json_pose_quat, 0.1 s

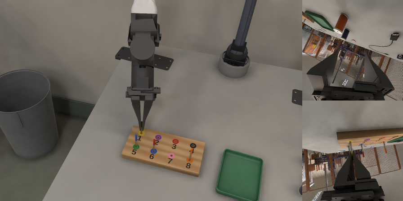R 397 -177 903, 74 28 -61, -36 93 -1, 4. L 290 328 955, 79 -29 -54, 19 96 -22, 75. Camera 903 18 1539, -67 -23 -71, -35 94 3
{"right": {"position": [0.397, -0.177, 0.903], "rotation": [0.435, -0.166, 0.882, 0.079], "gripper": 0.004}, "left": {"position": [0.290, 0.328, 0.955], "rotation": [0.457, 0.034, 0.877, -0.145], "gripper": 0.075}}

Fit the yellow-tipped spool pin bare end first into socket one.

{"right": {"position": [0.401, -0.176, 0.903], "rotation": [0.441, -0.162, 0.879, 0.080], "gripper": 0.000}}
